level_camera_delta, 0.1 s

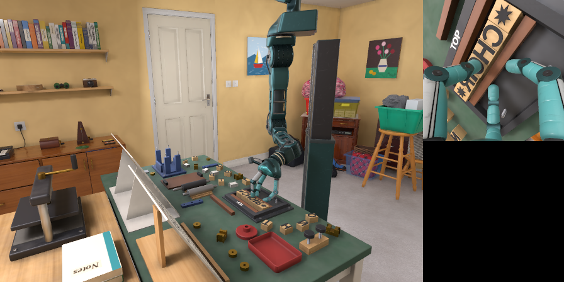R 178 494 961, -43 87 -24, 75 50 43, 42, tips 0 -29 152, 26 15 152, -26 15 153. Base. Camera 526, -1 26 97, 100 3 0

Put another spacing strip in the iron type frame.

R489500494500500500501t500500500i499500500m500500500 B500500500
